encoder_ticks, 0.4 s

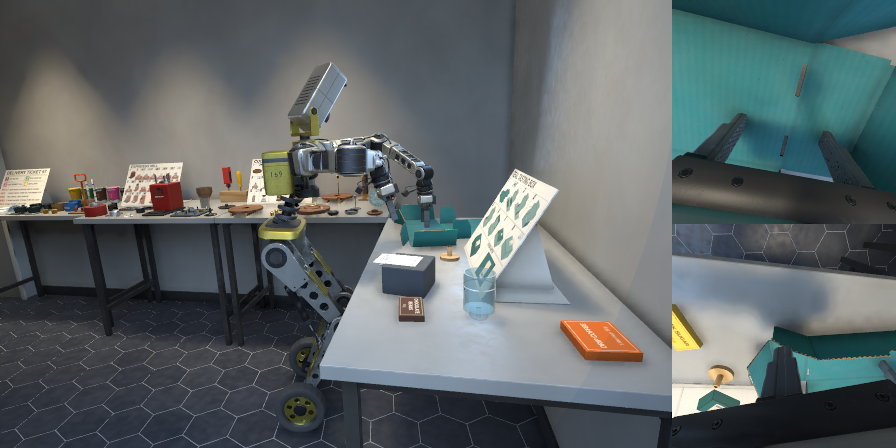R joints 95 59 -99 138 71 -82 73, 356 -194 107, 29 -1 -96, -13 99 -5, 0. L joints 96 14 -120 74 105 -64 52, 513 79 15, 1 0 -100, 3 100 0, 89. Torso joints 347. Base. Camera 221 -1571 418, -5 97 -23, 100 4 -6
3129,2722,919,3616,2857,1111,2873,0,3143,2213,678,2885,3240,1319,2643,89,347,0,0,2048

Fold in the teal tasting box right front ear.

3110,2739,923,3644,2831,1105,2992,0,3130,2212,673,2882,3238,1327,2636,90,346,0,0,2048
